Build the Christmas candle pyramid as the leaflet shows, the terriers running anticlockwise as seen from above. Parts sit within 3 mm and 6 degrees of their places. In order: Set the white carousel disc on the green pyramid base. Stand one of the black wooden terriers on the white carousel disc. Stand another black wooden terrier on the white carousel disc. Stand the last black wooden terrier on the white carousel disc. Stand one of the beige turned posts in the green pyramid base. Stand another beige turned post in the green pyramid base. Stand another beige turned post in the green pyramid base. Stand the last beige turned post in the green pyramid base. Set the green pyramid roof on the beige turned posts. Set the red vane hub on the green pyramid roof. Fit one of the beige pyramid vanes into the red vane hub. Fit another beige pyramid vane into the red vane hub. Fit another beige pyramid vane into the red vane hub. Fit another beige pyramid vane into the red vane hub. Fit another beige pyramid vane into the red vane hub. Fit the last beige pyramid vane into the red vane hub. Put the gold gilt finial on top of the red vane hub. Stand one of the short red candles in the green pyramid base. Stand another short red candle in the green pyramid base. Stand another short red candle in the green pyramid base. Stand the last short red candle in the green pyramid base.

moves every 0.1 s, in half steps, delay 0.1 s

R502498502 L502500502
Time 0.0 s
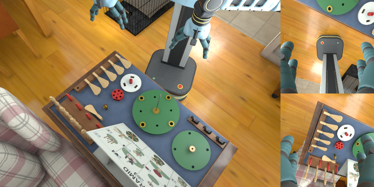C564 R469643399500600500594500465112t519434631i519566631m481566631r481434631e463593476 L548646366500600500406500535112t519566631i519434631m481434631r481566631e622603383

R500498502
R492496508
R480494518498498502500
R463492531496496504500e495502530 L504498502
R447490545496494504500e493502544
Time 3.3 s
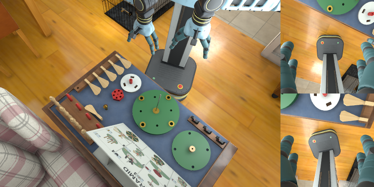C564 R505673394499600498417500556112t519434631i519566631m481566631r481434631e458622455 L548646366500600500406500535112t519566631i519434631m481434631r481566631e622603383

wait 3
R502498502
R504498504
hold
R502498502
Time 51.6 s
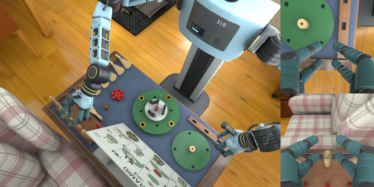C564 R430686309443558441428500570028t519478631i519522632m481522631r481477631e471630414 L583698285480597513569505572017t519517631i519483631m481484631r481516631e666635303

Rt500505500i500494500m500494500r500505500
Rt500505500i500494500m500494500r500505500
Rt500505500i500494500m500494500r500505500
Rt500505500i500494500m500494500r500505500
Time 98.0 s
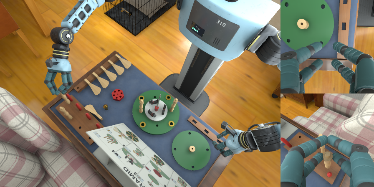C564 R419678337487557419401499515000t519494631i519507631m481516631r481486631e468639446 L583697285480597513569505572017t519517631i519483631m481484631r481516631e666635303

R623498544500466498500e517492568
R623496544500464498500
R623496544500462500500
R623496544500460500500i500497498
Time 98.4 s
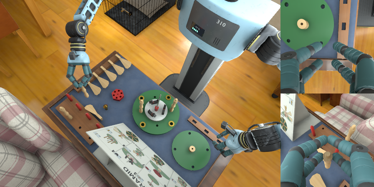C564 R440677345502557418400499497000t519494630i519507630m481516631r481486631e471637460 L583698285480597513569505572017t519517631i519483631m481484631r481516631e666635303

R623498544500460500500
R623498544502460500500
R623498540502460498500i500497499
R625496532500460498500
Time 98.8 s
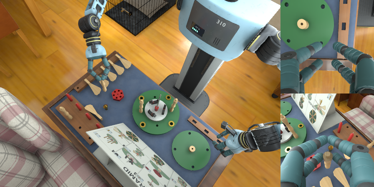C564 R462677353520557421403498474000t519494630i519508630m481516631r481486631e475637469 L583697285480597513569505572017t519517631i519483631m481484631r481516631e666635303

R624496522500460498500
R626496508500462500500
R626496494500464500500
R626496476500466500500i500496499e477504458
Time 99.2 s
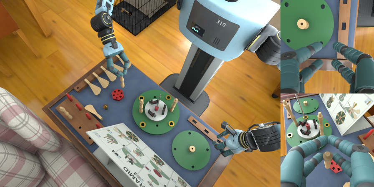C564 R484676357538558427412499453000t519494630i519508630m481516631r481486631e476637472 L583697285480597513569505572017t519517631i519483631m481484631r481516631e666635303

R623496464500466498500e469504439
R621496458500468498500
R619500458500472500500
R601510462500480500500
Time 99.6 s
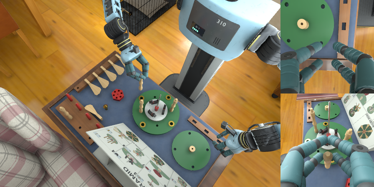C564 R506676352552558437423499436000t519494630i519507631m481516631r481486631e472637463 L583698285480597513569505572017t519517631i519483631m481484631r481516631e665635303

R577520470498486500500
R546524485
R520520496498496500500
hold
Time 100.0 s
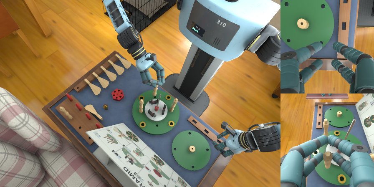C564 R521679346558558442430499429000t519494630i519507631m481516631r481486631e469640451 L583698285480597513569505572017t519517631i519483631m481484631r481516631e666635303

R500504502
R500500502500500500500
hold
hold
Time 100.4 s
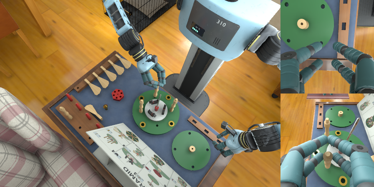C564 R522680346558558442430498428000t519494630i519507631m481516631r481486631e469640451 L583697285480597513569505572017t519517631i519483631m481484631r481516631e666635303

hold
hold
R500500504
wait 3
R502502502
R502506504
R502508504
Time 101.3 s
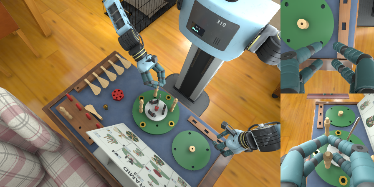C564 R522681346558558442430499428000t519494630i519507631m481516631r481486631e469640451 L583697285480597513569505572017t519517631i519483631m481484631r481516631e666635303

R500510504
R500510502
R500510502
R500512502
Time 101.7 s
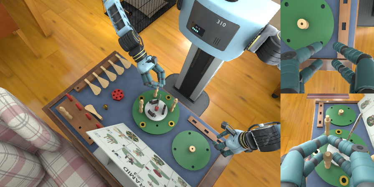C564 R522683346558558442430499428000t519494630i519507631m481516631r481486631e469641451 L583697285480597513569505572017t519517631i519483631m481484631r481516631e666635303

R500514502
R500516502i500497498
R502516502
hold
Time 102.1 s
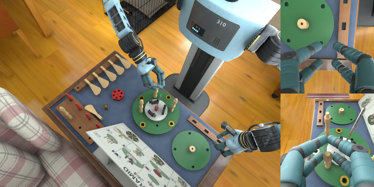C564 R522685346558558442430499428000t519494630i519508630m481516631r481486631e469642451 L583697285480597513569505572017t519517631i519483631m481484631r481516631e666635303

R500504502
hold
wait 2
Rt500499500i500499500m500496499r500504499
R500498502t500490501i500508501m500502500r500497500
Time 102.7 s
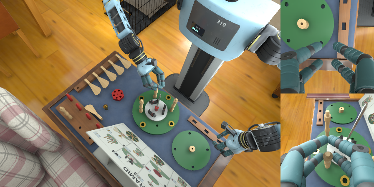C564 R522686346558558442430499428000t519494630i519508630m481516631r481486631e469642451 L583697285480597513569505572017t519517631i519483631m481484631r481516631e666635303

Rt500481501i500517501m500509500r500489500
R500494504t500480501i500519501m500511500r500487500
R494478508t500487500i500514500
R484460512500502500500
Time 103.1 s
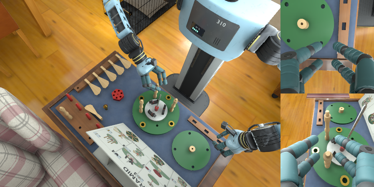C564 R522686346558558442430499428032t519475632i519523631m481524631r481476631e469642451 L583698285480597513569505572017t519517631i519483631m481484631r481516631e666635303

R454452509502506500500t500499500i500502500
R424454501502512500500
R396468490502518502500e502480518
R382482482502522502500
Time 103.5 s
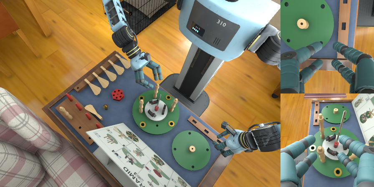C564 R512678347555558440427499432039t519472632i519527631m481527631r481472631e470640455 L583697285479597513569505572017t519517631i519483631m481484631r481516631e666635303

R374492476502526502500
R373496474502530502500
R373498474502532502500
R373498474502534502500
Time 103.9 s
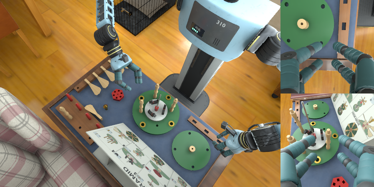C564 R490676342545560433417499444039t519472632i519527631m481527631r481472631e470638456 L583697285480597513569505572017t519517631i519483631m481484631r481516631e666635303

R373498474502534502500
R373498474500534500500
R373498474498534500500e493494472
R373500474498536500500e493494468
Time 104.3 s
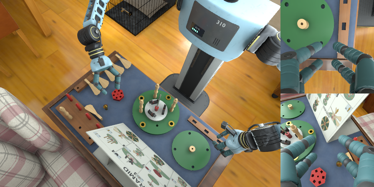C564 R467676337531560426408500461039t519472632i519527631m481527631r481472631e469638453 L583697285480597513569505572017t519517631i519483631m481484631r481516631e666635303

R371498475498536502500
R373500474498534502500
R373498474498532502500
R373500472496530500500
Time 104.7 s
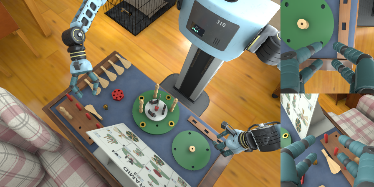C564 R444676332516559421402500480039t519472632i519527631m481528631r481472631e468638446 L583697285480597513569505572017t519517631i519483631m481484631r481516631e666635303

R375504470496526500500
R383514468496524500500
R415530468498518502500
R451542469
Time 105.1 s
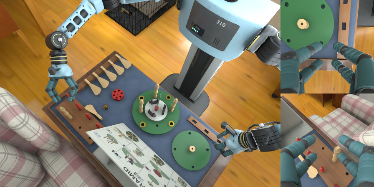C564 R422677327505557418400501495039t519472632i519527631m481528631r481472631e467640434 L583697285480597513569505572017t519517631i519483631m481484631r481516631e666635303

R482536478500506502500
hold
hold
hold
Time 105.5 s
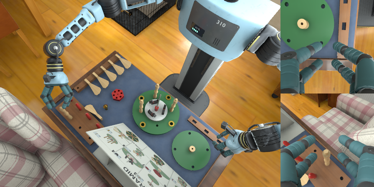C564 R418682323502557418400500498039t519472632i519527631m481528631r481472631e469643424 L583698285480597513569505572017t519517631i519483631m481484631r481516631e666635303

hold
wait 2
R504500502
hold
hold
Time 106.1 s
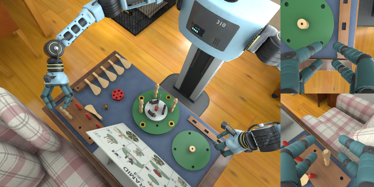C564 R418682323501557418400500499039t519472632i519527631m481528631r481472631e469643424 L583697285480597513569505572017t519517631i519483631m481484631r481516631e666635303

R502498502
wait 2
R502510494t500506500i500494500m500495500r500506500
R504524488
R504530486t500506500i500494500m500495500r500506500
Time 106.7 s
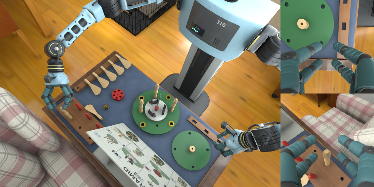C564 R418683322501557418400500499033t519475632i519525631m481525631r481475631e469643424 L583697285480597513569505572017t519517631i519483631m481484631r481516631e666635303

R504524488t500506500i500494500m500495500r500506500
R502514494t500506500i500494500m500495500r500506500
Rt500506500i500494500m500495500r500506500
Rt500506500i500494500m500495500r500506500
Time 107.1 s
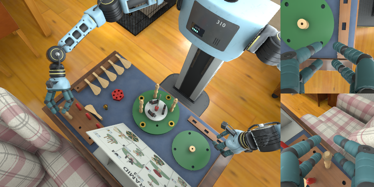C564 R418688320501557418400500498018t519483632i519518631m481520631r481482631e470646420 L583698285480597513569505572017t519517631i519483631m481484631r481516631e666635303

Rt500506500i500494500m500495500r500506500
Rt500506500i500494500m500495500r500506500
Rt500506500i500494500m500500499r500501500
Rt500506499i500494499m500500499r500500499
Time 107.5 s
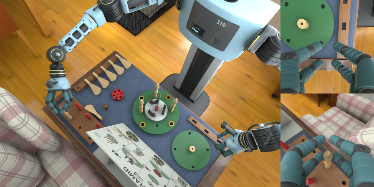C564 R418688320501557418400500499004t519490632i519511631m481517632r481486632e470646420 L583697285480597513569505572017t519517631i519483631m481484631r481516631e666635303

Ri500494500
Rt500506497i500491496m500488496r500513495
Rt500507496i500489494m500485495r500517494
Rt500502499i500497498m500494499r500508498
hold
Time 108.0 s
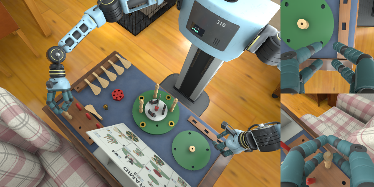C564 R418688320501557418400500499000t519495631i519506631m481516631r481487631e470646420 L583697285480597513569505572017t519517631i519483631m481484631r481516631e666635303

Rt500502499m500493498
Ri500497498
hold
Rt500501499
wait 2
R502494502t500502500
R502488502
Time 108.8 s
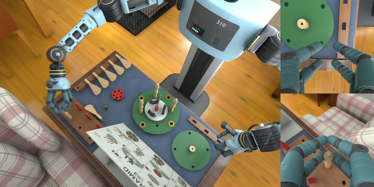C564 R418688320501557418400500499000t519494630i519507630m481517631r481487632e470646420 L583697285480597513569505572017t519517631i519483631m481484631r481516631e666635303

R502480502
R502474504t500502499
R508456504500498500500
R518436502500494500500t500502499
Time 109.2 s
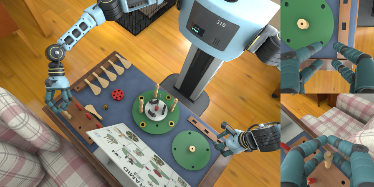C564 R418684320501558418400500499000t519494631i519507630m481517631r481487632e470645421 L583697285480597513569505572017t519517631i519483631m481484631r481516631e666635303

R540416497500488500500
R562404497498482500500
R580400494498476500500e490454522
R588404494500472500500
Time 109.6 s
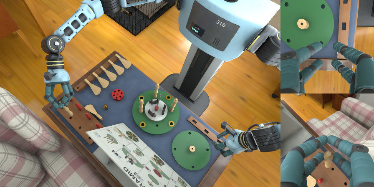C564 R426670319507557418400500491000t519494631i519507630m481517631r481487632e468639425 L583698285480597513569505572017t519517631i519483631m481484631r481516631e666635303

R598414492500468500500
R608426490500466500500
R616444490500464500500
R622462490500462500500
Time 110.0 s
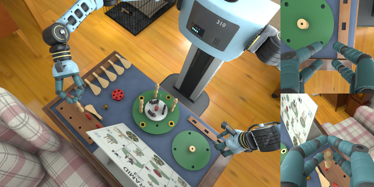C564 R443655317522557421404499473000t519494631i519507630m481517631r481487632e468632428 L583697285480597513569505572017t519517631i519483631m481484631r481516631e666635303

R628478487500462500500
R630488487500462498500
R630496487500462498500
R630500487500460498500
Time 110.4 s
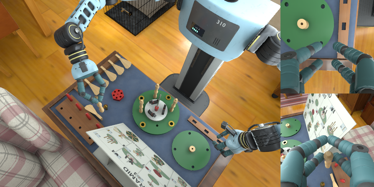C564 R466651315538558428412499452000t519494631i519507630m481517631r481487632e468631428 L583697285480597513569505572017t519517631i519483631m481484631r481516631e666635303

R632504487498460500500e505502468
R632508487498462500500
R628520487500464500500
R624534488500464500500
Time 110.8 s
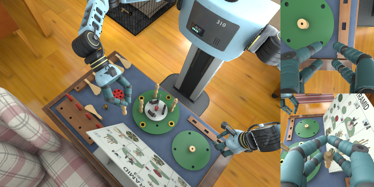C564 R489653313554558438425499434000t519494631i519507630m481517631r481487632e468631423 L583697285480597513569505572017t519517631i519483631m481484631r481516631e666635303

R616552490500466500500
R608568490500468498500
R598580492500472498500
R590586492500474500500
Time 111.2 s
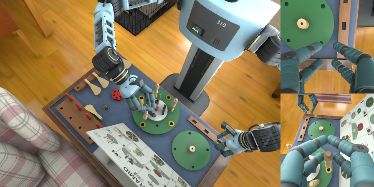C564 R510662311565558451440499420000t519494631i519507630m481517631r481487632e471636416 L583698285480597513569505572017t519517631i519483631m481484631r481516631e666635303

R572586495498480500500e519540462
R554580497498484500500e517534470
R530558501
R514536504
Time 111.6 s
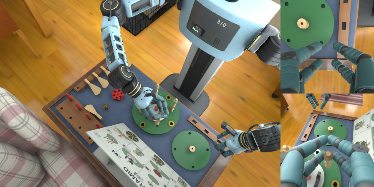C564 R522677309571557459451499413000t519494631i519507630m481517631r481487632e474643409 L583698285479597513569505572017t519517631i519483631m481484631r481516631e666634303

R502514504
hold
hold
hold
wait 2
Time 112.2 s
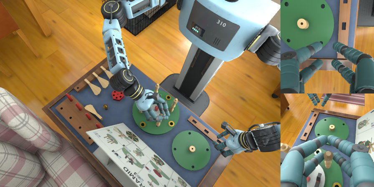C564 R523681310571557459451499413000t519494631i519507630m481517631r481487632e474645408 L583698285479597513569505572017t519517631i519483631m481484631r481516631e666635303

R498498504
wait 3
R500502504
R498504504
R498508504
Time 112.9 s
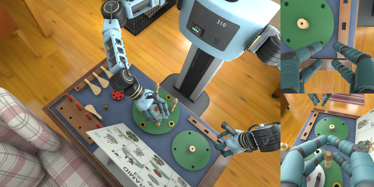C564 R523681310571557459451499413000t519494631i519507630m481517631r481487632e474645408 L583698285480597513569505572017t519517631i519483631m481484631r481516631e666635303

R500508504
R500508502
R500508502
R500510502
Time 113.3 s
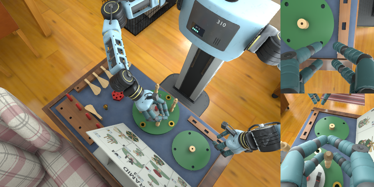C564 R522682310571557459451499413000t519494631i519507630m481517631r481487632e475646408 L583698285480597513569505572017t519517631i519483631m481484631r481516631e666635303

R500514504
R500516504
R500516504
hold
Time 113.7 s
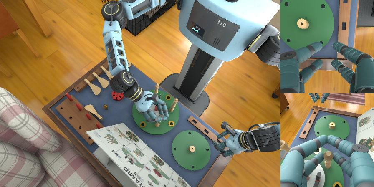C564 R522685310571557459451499413000t519494631i519507630m481517631r481487632e475647408 L583698285479597513569505572017t519517631i519483631m481484631r481516631e666635303

R500504502
hold
hold
Rt500501499i500497499m500493498 L474500501500490498500t500506500i500493500m500493500r500507500
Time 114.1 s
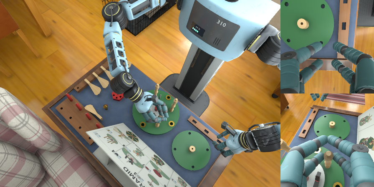C564 R522686310571557459451499413000t519494631i519507630m481517631r481487632e475648408 L583698285479597513569505572017t519517631i519483631m481484631r481516631e666635303

R500498504t500497500i500501500m500496499r500503499 L444502499500478494500t500515500i500485500m500485500r500515500
Rt500490500i500508500m500500499r500497499 L410512500502460492500t500513500m500486500r500514500
R496494504t500487501i500512501m500503500r500493500e500500498 L392522500502446490500i500491500e395484438
R492478506t500489501i500511501m500504500r500493500e496488504 L386534500500442492500
